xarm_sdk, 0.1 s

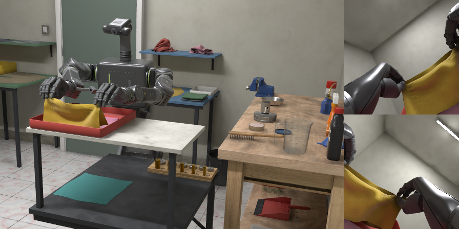R 843 -12 423, 89 0 -46, 46 -1 89, 0, tips 20 47 120, 24 62 126, 4 59 126, -13 52 122, -28 55 109. L 865 183 418, 86 -18 -47, -47 9 -88, 0, tips 17 -51 120, 17 -61 126, 3 -52 123, -12 -52 122, -28 -54 110. Base. Camera 2230 745 767, -95 -20 -25, -22 98 3
right.set_servo_cartesian([842.8, -11.8, 422.9, 117.6, -0.3, 89.8])
right.set_gripper_position(0)
right.move_thumb(20.0, 47.3, 120.5)
right.move_index(23.7, 61.7, 126.3)
right.move_middle(4.3, 58.5, 125.6)
right.move_ring(-12.7, 51.9, 121.9)
right.move_little(-27.6, 54.6, 108.8)
left.set_servo_cartesian([865.1, 183.0, 418.3, -118.3, -0.6, -101.7])
left.set_gripper_position(0)
left.move_thumb(16.8, -51.1, 119.9)
left.move_index(17.1, -61.4, 126.1)
left.move_middle(3.4, -52.0, 122.8)
left.move_ring(-12.3, -51.5, 121.8)
left.move_little(-28.1, -53.7, 109.5)
base.move(0.0, 0.0, 0.0)

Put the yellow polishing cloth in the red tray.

right.set_servo_cartesian([830.3, -10.6, 411.4, 118.9, -0.6, 89.8])
right.move_thumb(19.8, 72.0, 106.3)
right.move_index(19.8, 37.7, 116.1)
right.move_middle(4.4, 47.9, 120.3)
right.move_ring(-12.7, 51.8, 121.9)
right.move_little(-27.6, 54.5, 108.8)
left.set_servo_cartesian([851.9, 184.0, 407.8, -119.2, -0.9, -101.8])
left.move_thumb(19.9, -73.0, 105.9)
left.move_index(20.0, -36.7, 115.9)
left.move_middle(4.0, -48.2, 120.5)
left.move_little(-28.0, -53.7, 109.5)
